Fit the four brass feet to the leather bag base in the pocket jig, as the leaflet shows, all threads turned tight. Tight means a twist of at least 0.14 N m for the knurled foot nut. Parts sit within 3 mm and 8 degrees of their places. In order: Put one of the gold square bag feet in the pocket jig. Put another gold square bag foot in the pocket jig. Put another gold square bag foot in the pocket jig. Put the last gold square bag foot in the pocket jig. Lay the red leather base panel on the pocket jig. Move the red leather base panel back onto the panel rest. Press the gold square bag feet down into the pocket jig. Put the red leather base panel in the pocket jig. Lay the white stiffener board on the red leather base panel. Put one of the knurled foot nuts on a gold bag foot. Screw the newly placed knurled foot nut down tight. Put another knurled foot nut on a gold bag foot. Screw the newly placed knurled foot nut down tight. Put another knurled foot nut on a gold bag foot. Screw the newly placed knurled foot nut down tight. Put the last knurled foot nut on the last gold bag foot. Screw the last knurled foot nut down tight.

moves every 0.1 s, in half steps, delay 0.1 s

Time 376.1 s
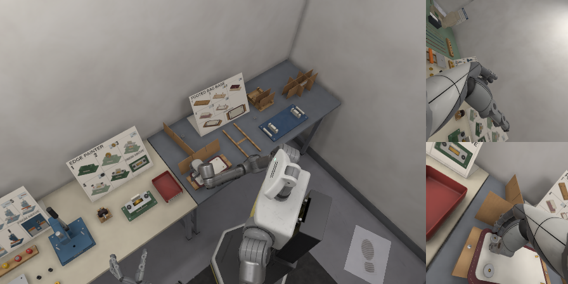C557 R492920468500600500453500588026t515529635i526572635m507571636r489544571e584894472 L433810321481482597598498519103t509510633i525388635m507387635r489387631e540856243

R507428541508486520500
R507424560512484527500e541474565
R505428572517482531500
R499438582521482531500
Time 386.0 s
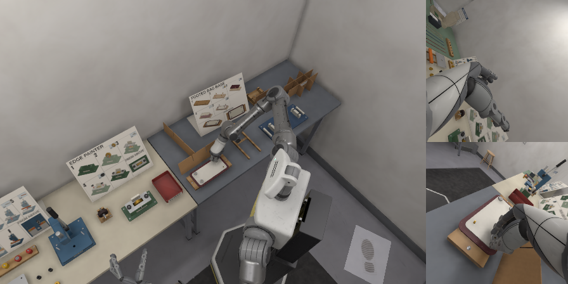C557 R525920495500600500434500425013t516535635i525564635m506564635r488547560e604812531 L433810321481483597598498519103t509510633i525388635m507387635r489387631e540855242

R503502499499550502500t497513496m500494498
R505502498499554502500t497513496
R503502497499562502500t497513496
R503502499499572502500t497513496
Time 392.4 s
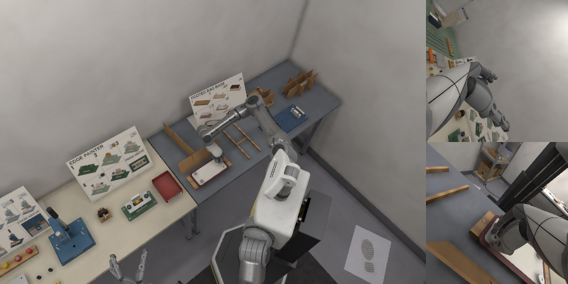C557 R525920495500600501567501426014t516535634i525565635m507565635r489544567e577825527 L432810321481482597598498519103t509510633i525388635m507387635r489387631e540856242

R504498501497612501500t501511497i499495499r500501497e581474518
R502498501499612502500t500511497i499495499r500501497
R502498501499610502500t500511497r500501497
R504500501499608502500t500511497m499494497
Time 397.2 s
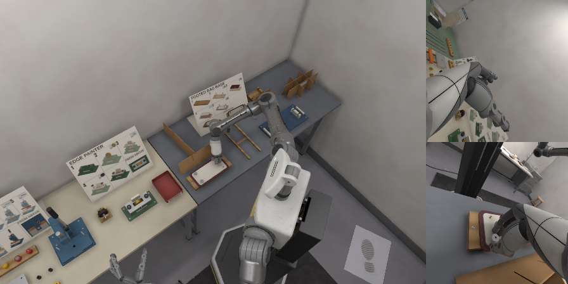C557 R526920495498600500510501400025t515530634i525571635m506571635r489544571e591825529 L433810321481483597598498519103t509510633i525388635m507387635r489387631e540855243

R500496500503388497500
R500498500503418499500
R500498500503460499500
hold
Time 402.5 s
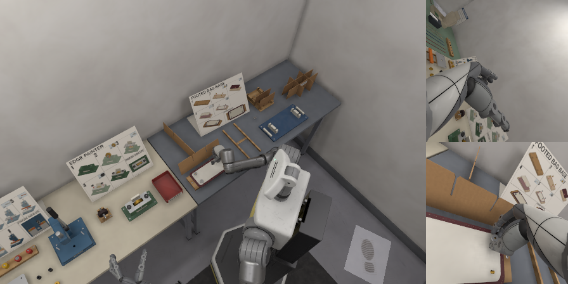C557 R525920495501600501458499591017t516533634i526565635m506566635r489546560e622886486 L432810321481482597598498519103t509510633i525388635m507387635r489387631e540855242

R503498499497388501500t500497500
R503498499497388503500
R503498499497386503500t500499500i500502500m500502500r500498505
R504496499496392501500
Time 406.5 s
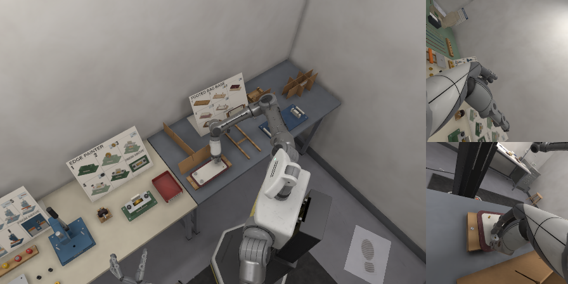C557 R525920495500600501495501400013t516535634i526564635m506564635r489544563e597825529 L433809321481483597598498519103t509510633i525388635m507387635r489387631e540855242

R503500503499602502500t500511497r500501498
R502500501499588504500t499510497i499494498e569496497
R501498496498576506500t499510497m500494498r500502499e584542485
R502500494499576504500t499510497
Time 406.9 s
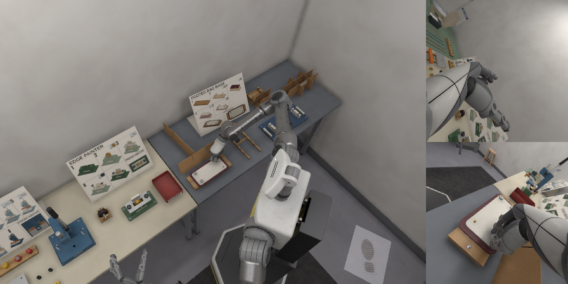C557 R525920495502600501434502425013t516536634i526565635m506564635r489545561e611820529 L433810321481482597598498519103t509510633i525388635m507387635r489387631e540855242

R501500496499584504500t499510497
R501498496501590504500t499511497e597642430
R501498498502600505500t499511497i498495499
R502500501503610503500t499512497
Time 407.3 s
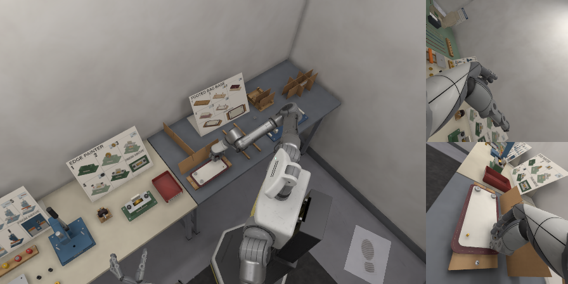C557 R525920495501600499404501473013t516535634i526563635m506563635r489547560e630841520 L433809321481483597598498519103t509510633i525388635m507387635r489387631e540855242

R502498501501614503500t499512497
R502498501502614501500t499511497
R500500500503612499500t499511497
R500500500503612499500t499511497e416614390
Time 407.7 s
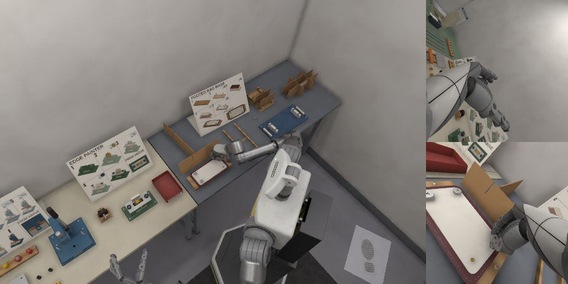C557 R525920495499600498413500549013t516535634i525564636m506564636r489547560e634874497 L433809321481483597598498519103t509510633i525388635m507387635r489387631e540855243

R501498498503612499500t498511497
R503498499503602499500t498511497
R503498499503564497500t498511497i499495498
Rt498511497m500495498
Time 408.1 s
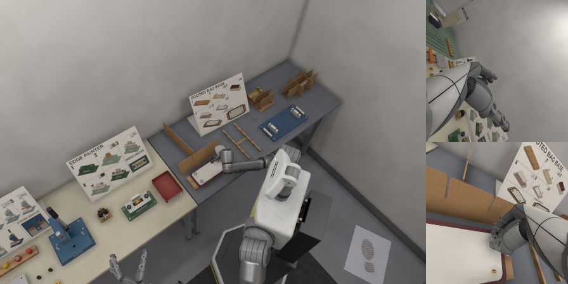C557 R525920495498600499483501599013t516535634i525564635m506563636r489547560e615894475 L432810321481483597598498519103t509510633i525388635m507387635r489387631e540856243

Rt498511497
Rt498510497i499496499m500496498
Rt497508498i499497499m500497499
R500498500500502500500t498505498i500498499m500498499
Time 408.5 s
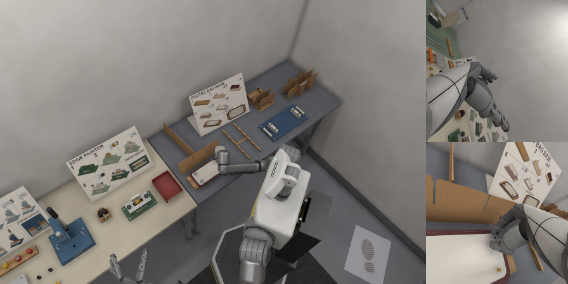C557 R525920495500600500493500600013t516535634i526564635m506564636r489547560e611896472 L433809321481482597598498519103t509510633i525388635m507387635r489387631e540856243

R502500501500504500500t500501500i500499500m500499500
R502498501499492502500t500499500i500500499m500500499e508492513
R502498501499450502500i500501500m500501500e550468551
R501498503500410500500t500499500
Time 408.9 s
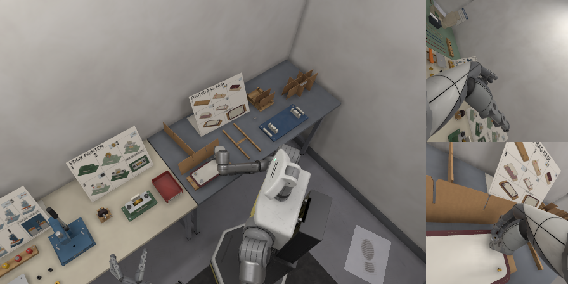C557 R525920495500600500492500600015t516534635i526565635m506565636r489547560e612895473 L432810321481482597598498519103t509510633i525388635m507387635r489387631e540856243

R504498501500392500500i500501500m500501500e597414604
R504498499499388502500t500497500i500504500m500504500
R504498499497386501500t499496499i500505500m500506499r500498504
R503498499497388501500t500497499r500497507e544362615
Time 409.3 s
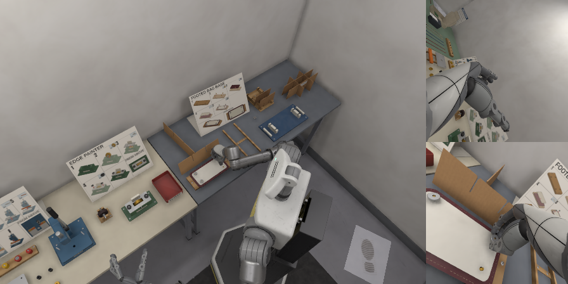C557 R525920495501600501428500569019t515532635i526567635m506567636r489547560e630879492 L433809321481482597598498519103t509510633i525388635m507387635r489387631e540855243

R503498499497388501500t500499500r500497507
R504498501495390502500t500501500i500501500r500499506
R504496501495396502500r500500504
R503496503496404501500r500500503
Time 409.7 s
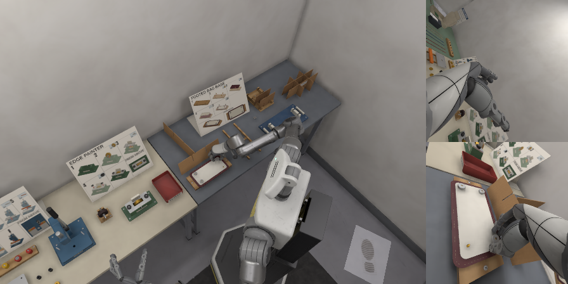C557 R525920494501600502400501495026t515529634i526571635m506572635r489544568e633849515 L433810321481483597598498519103t509510633i525388635m507387635r489387631e540856243

R502494505496414501500
R503494510498422499500e409404536
R502494507498426499500
R503496499498416499500
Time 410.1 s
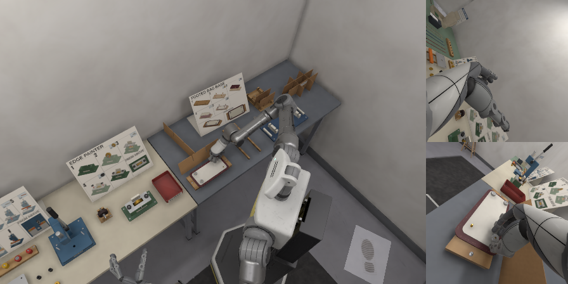C557 R525920495500600501419501441026t515530634i526571635m506572635r489544571e616823528 L432810321481483597598498519103t509510633i525388635m507387635r489387631e540856243

R499494496498402499500
R499496496497392497500
R499498496498388495500
R499498497499388497500e405532486
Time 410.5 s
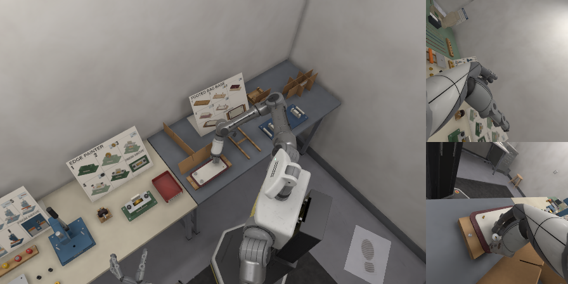C557 R526920495498600501471501404026t515530634i526571635m506572635r489544571e602825529 L433809321481483597598498519103t509510633i525388635m507387635r489387631e540856243

R499496497501388498500
R500496500503388499500
R501498498503388497500e414514478
R501498498503420497500
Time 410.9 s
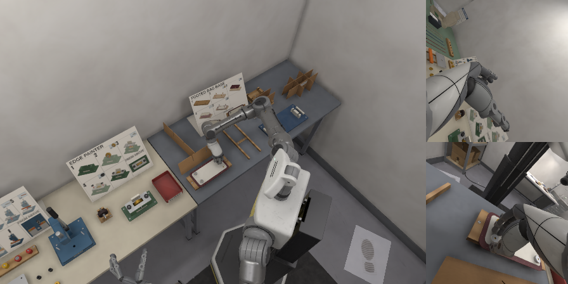C557 R526920495498600500559501419026t515530634i526571635m506572635r489544571e584830527 L432810321481483597598498519103t509510633i525388635m507387635r489387631e540856243

R498498499501464496500
hold
hold
hold
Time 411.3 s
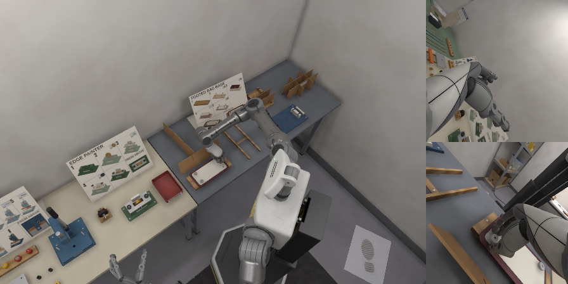C557 R525920495500600500584500445026t515530634i526571635m506572635r489544571e576831525 L432810321481482597598498519103t509510633i525388635m507387635r489387631e540856242

Rt501504500i500497500m501497500
Ri500496500m501496500
Rt501504500i500496500m500496500
Rt501503500i500495500m500496500
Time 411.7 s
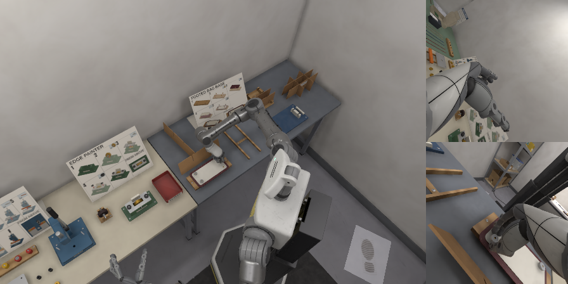C557 R525920495500600500584500445020t516532634i526569635m507569635r489544571e576831525 L433810321481483597598498519103t509510633i525388635m507387635r489387631e540856242

Rt500499500i500496500m500496500
Ri500495500m500496500
Rt500502500i499499500m499500500
R502498501t501507499i499498499m500499499r500500499
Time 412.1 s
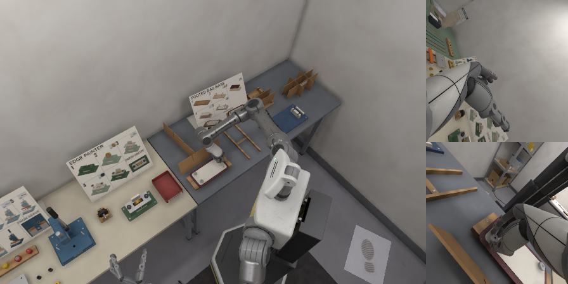C557 R525920495500600500584500445016t516533634i526565636m507566635r489544571e576831525 L433810321481482597598498519103t509510633i525388635m507387635r489387631e540856242

Rt501512497i499496498m500497498r500500497
Rt501509497i499496498
R503498499499532502500t500507498i499495499m500496499r500500497
R504498499499576502500t500507499r500500497
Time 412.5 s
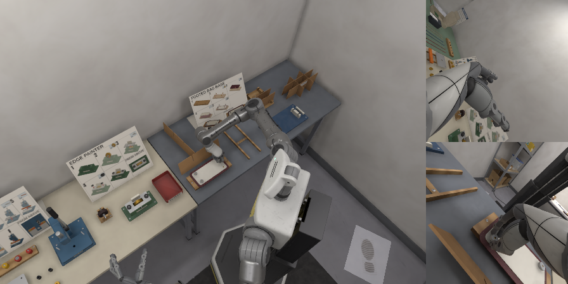C557 R525920495500600500584500445014t516535634i526564635m507566635r489544568e576831525 L432810321481483597598498519103t509510633i525388635m507387635r489387631e540856242

R504498501500602500500t500508498r500500497
R504498501500610500500t500510497i499495498m500496498r500500497e576482518
R502500501499612502500t500511497m500495498r500501497
R502498501499612502500t500511497i499495498r500501497
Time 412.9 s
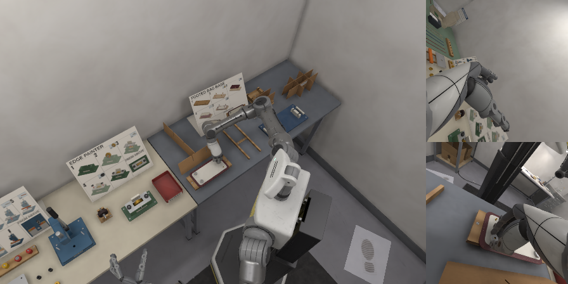C557 R525920495500600501533501406014t516535634i526563635m507565635r489544565e589829528 L433809321481483597598498519103t509510633i525388635m507387635r489387631e540856242

R502498501499612504500t500511497r500501497e583466510
R504500501499612504500t500510497i499494498r500501498
R504500501499602504500t500510497
R503500499499588504500t500510497r500502499e568504494
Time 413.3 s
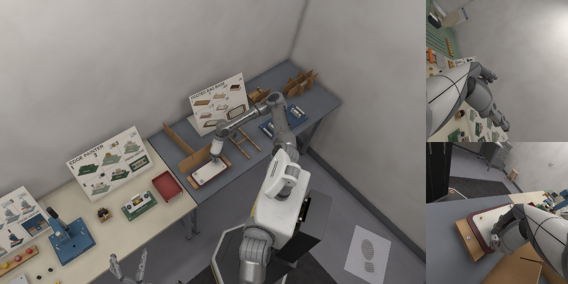C557 R525920495501600501454502411013t516535634i526564635m507565635r489545561e606822530 L433809321481482597598498519103t509510633i525388635m507387635r489387631e540855242

R501498496499578504500t500510497e583546482
R502498494499580504500t500510497
R501500496499586504500t500510497e599618448
R501500496501592504500t500511497e593650422
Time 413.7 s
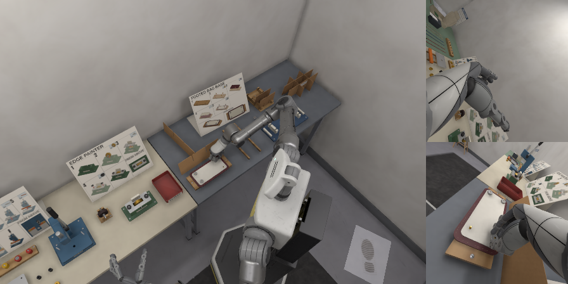C557 R525920494502600500411501454013t516535634i526563635m507565635r489547560e622829526 L433810321481483597598498519103t509510633i525388635m507387635r489387631e540855242

R503498499503602503500t500511497
R502498501503610503500t500511497i499496499
R502498501502614501500t500511497
R500498500502614501500t499511497
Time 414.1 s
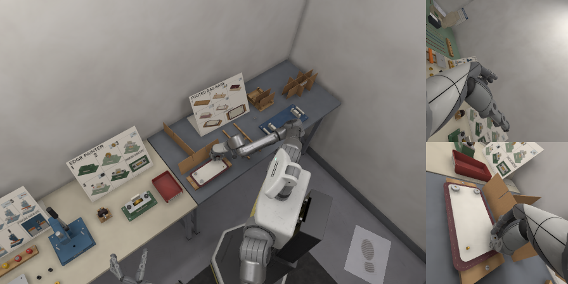C557 R525920495500600499403500524013t516535634i526563635m507564635r489547560e636861507 L433809321481483597598498519103t509510633i525388635m507387635r489387631e540855242

R500500500504614501500t499510497i499494498
R500500500504612499500t499510497e411610384
R501498498503612499500t499511497
R501498498501596498500t499511497i498495498e400562412
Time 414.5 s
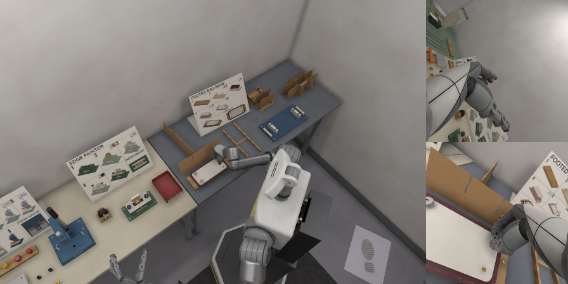C557 R525920495499600499451500587013t516535634i526563635m507564635r489547560e625888483 L433810321481483597598498519103t509510633i525388635m507387635r489387631e540856243

R501498498501554496500t499511497m499496498
Rt499511497
Rt499511497
Rt499511497
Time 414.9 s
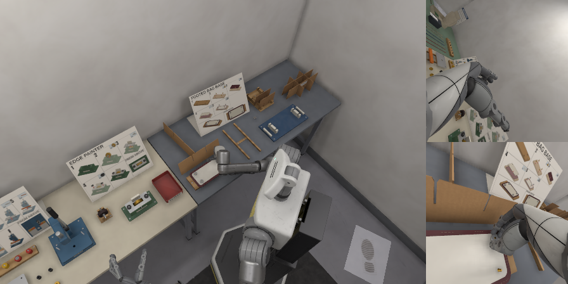C557 R525920495500600500493500600013t516535634i526564635m506564635r489547560e611896471 L432810321481482597598498519103t509510633i525388635m507387635r489387631e540856243

Rt499511497
R502498501500502500500t499506498i500497499m500498499
R502498501500506500500t500501500i500499500m500499500
R502498501500486500500t500499500i500501500m500501500
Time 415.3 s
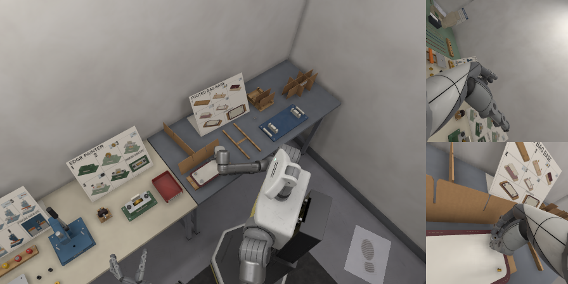C557 R525920495500600500493500600013t516535634i526564635m506564635r489547560e611896471 L433810321481482597598498519103t509510633i525388635m507387635r489387631e540855243

R502498501500440500500t500499500
R504498501499404502500t500499500i500501500m500501500e597436593
R506498502499390502500i500501500m500501500
R504498501499386502500t499497500i500504500m500504500
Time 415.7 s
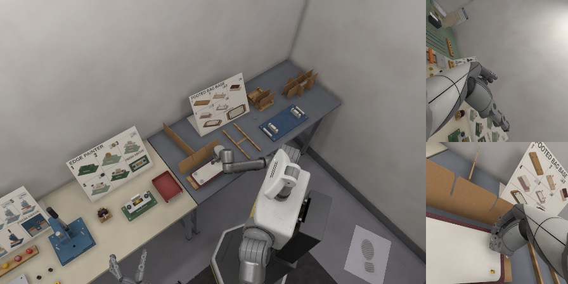C557 R525920495501600500458500591017t516533634i526565635m506566635r489547560e621890481 L432810321481482597598498519103t509510633i525388635m507387635r489387631e540855243

R503498499497386501500m500503500e568374615
R503498499497388501500
R503498499497388503500i500503500m500501500r500498505
R504498499495390502500m500502500r500497507
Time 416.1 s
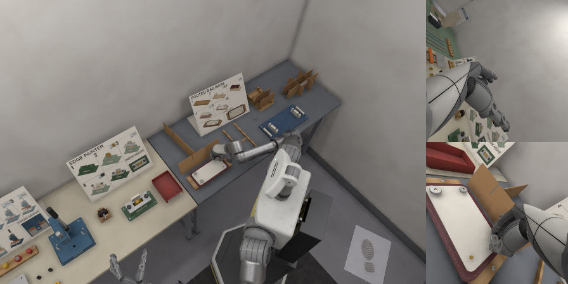C557 R525920494501600502405501531023t515530634i526569635m506569635r489547560e635865504 L433809321481482597598498519103t509510633i525388635m507387635r489387631e540855243

R504496501496396501500r500497507
R503496503496404501500r500499506
R504494508496414501500
R503494510498422499500
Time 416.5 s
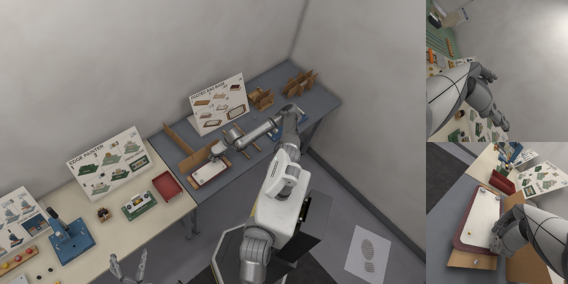C557 R525920494501600502407501464025t515530634i526571635m506571635r489544567e624833524 L433809321481483597598498519103t509510633i525388635m507387635r489387631e540856243

R502496505498420499500m501500500r500500501
R503496499498406499500
R502494494496392499500
R499494496497388497500r500500501
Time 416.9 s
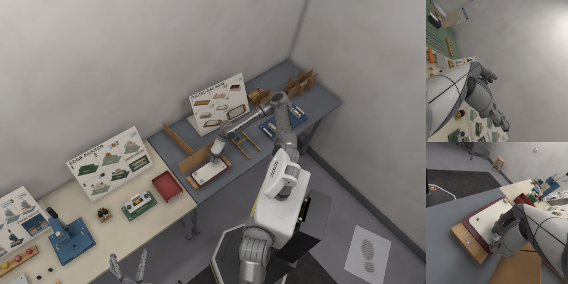C557 R526920495499600502444501417025t515530634i526571635m507571635r489544571e608823529 L433810321481482597598498519103t509510633i525388635m507387635r489387631e540855243

R499498497499388496500
R499498497501388496500
R501498498501386496500
R502498501501386496500e410516479
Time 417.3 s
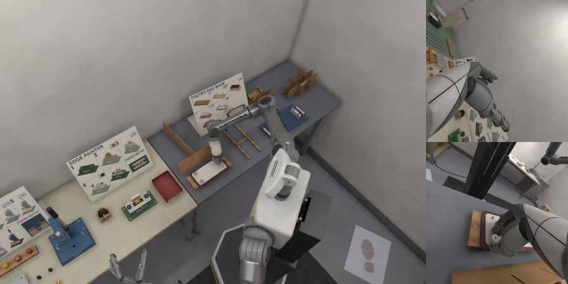C557 R525920495498600500531501405025t515530634i526571635m507571635r489544572e591830528 L432810321481483597598498519103t509510633i525388635m507387635r489387631e540855243

R500498500503402499500
R500498500503442499500
R503498499
hold
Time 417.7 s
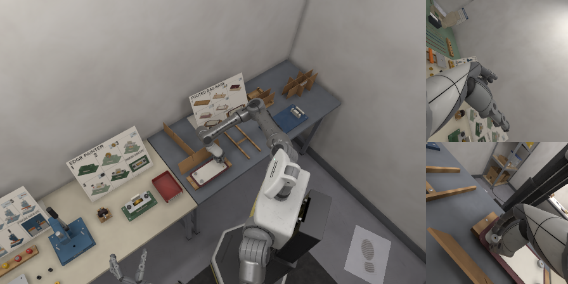C557 R525920495498600499582501442025t515530634i526571635m507571635r489544572e578832525 L432810321481483597598498519103t509510633i525388635m507387635r489387631e540856242

hold
Rt500503500i500498500m500498500
Rt501505500i500496500m500495500
Rt501505500i500496500
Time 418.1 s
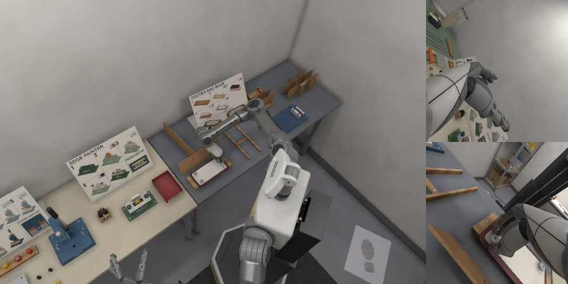C557 R525920495499600500584501445025t515530634i526571635m507571635r489544572e577832525 L433810321481483597598498519103t509510633i525388635m507387635r489387631e540855242

Rt501505500i500495500m500495500
Rt500499500i500495500m500495500
Ri500495500m499500500
Ri500495500
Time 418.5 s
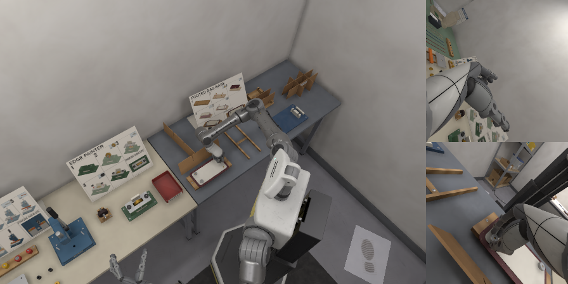C557 R525920495499600500584501445016t516533635i526565635m507566636r489544572e577832525 L433810321481482597598498519103t509510633i525388635m507387635r489387631e540855242

Rt501507499i499500500m500498499r500500499
Rt501511497i499498498m500495498r500500497
Rt501508499i499499499m500496499
R502500501500514500500i499497499m500496499r500500497
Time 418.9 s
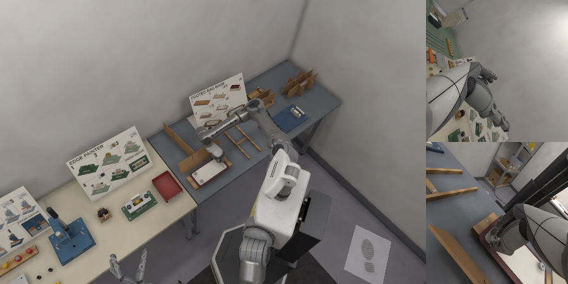C557 R525920495499600500584501445015t516534634i526564636m507565635r489544570e577832525 L433810321481483597598498519103t509510633i525388635m507387635r489387631e540855242

R503500499500554500500t500507499i499496499r500500497
R503500499500592500500t500508497i499495498m500495498r500500497
R504500501497608501500t500510497r500500497e572484519
R504500501497610501500t501511497m500495498r500501497
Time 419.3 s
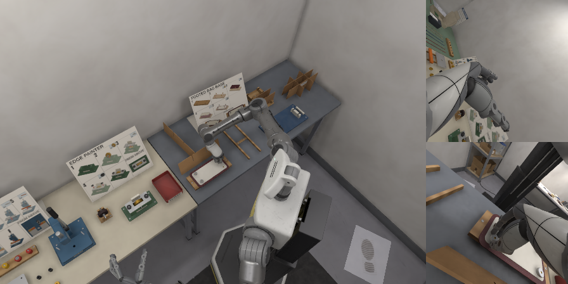C557 R525920495500600501559501419014t516534635i526564635m507565635r489544566e584832526 L432810321481482597598498519103t509510633i525388635m507387635r489387631e540855242

R502498501499612502500t500512497i499495499m500495498r500501497
R502498501499612502500t500511497r500501497
R504500501499612502500t500511497i499494498m499494498r500501497e584464508
R504500501499608504500t500511497
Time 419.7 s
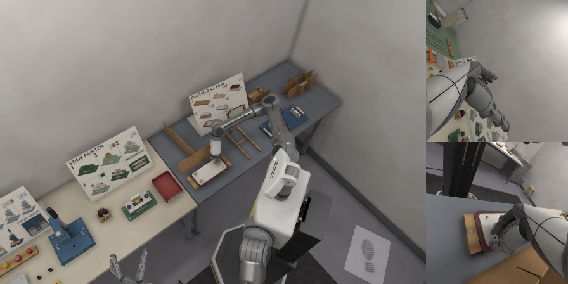C557 R525920495501600501482501402013t516535634i526564635m507565635r489545563e601827529 L433809321481483597598498519103t509510633i525388635m507387635r489387631e540855242

R502500501499596504500t500511497r500501499e568484499
R501500496499584504500t500510497e579532485
R502500494499580504500t500510497e596580468
R501500496501586504500t500511497
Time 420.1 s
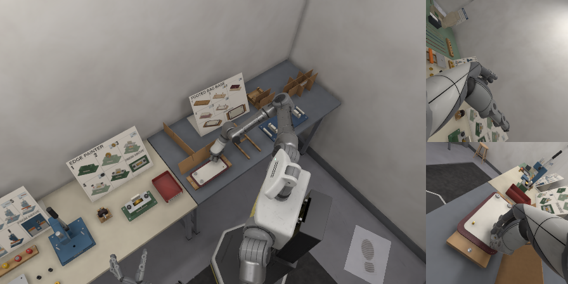C557 R525920495502600501422502437012t516535634i526564635m506564635r489546561e616825528 L433810321481482597598498519103t509510633i525388635m507387635r489387631e540855242

R501500496501592504500t500511497
R501498498501602504500t500512497i499496499
R502498501503610503500t500512497
R502498501504614501500t500512497
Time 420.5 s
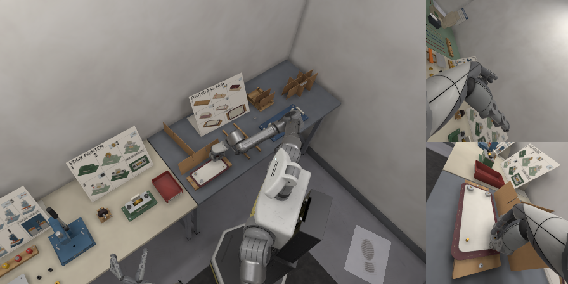C557 R525920494501600499400501498013t516535634i526563635m506564635r489546561e634850514 L433809321481483597598498519103t509510633i525388635m507387635r489387631e540855242

R500500500504614501500t499511496i499495498
R500500500502612501500t499511496
R500498500503612499500t499511496
R500498500503612499500t499511497e397594390
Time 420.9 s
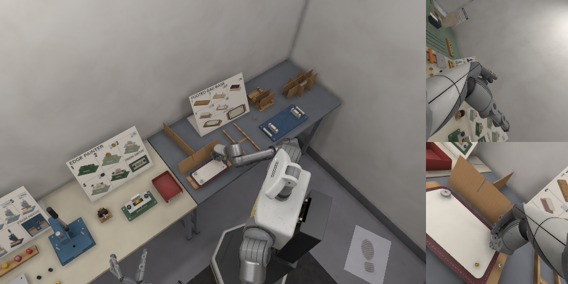C557 R525920495499600499430500572013t516535634i526563635m506564635r489546561e631881489 L433810321481483597598498519103t509510633i525388635m507387635r489387631e540855243

R501498498503604499500t499511497
R501498498503566497500t499511497
R503498499503526497500t499511497
Rt499511497
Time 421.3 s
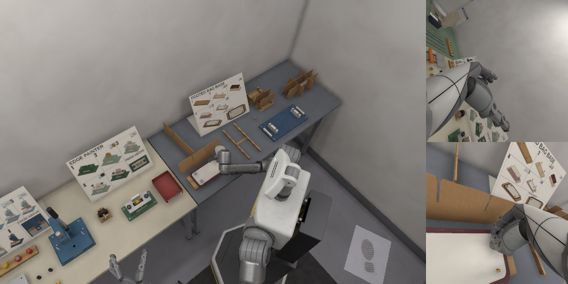C557 R525920495498600499488501599013t516535634i526563635m506564635r489546561e612896470 L432810321481483597598498519103t509510633i525388635m507387635r489387631e540856243

Rt499509498i499496499m500496498
Rt498507498i499497499m500497498
R500498500500504500500t499503499i499499499m500499499
R502498501500506500500t500500499i500500499m500499500
